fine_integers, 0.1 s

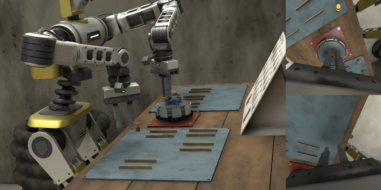R 284 -241 62, 0 0 -100, -86 -51 0, 28. L 364 -13 100, 0 0 -100, -76 65 0, 12. Base. Camera 801 -1585 471, -31 93 -22, 95 29 -10
28353,-24060,6199,-27261,15568,-25,2760,36448,-1315,10006,13122,-28518,-68,1228,0,0,0

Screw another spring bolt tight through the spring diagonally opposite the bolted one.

28364,-24073,6194,-27259,15569,-22,2760,36521,-1356,10004,13147,-28569,52,833,5,-4,-1
